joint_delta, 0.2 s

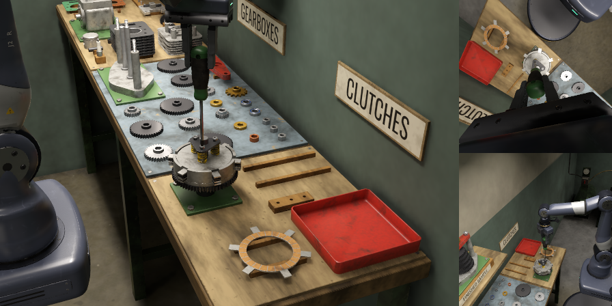R joints -12 13 85 0 83 136, 429 79 309, -1 -1 -100, -83 56 0, 31. Torso joints 478. Base. Camera 83 -880 715, 33 79 -51, 92 -39 0

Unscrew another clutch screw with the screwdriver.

R501501502497496230490
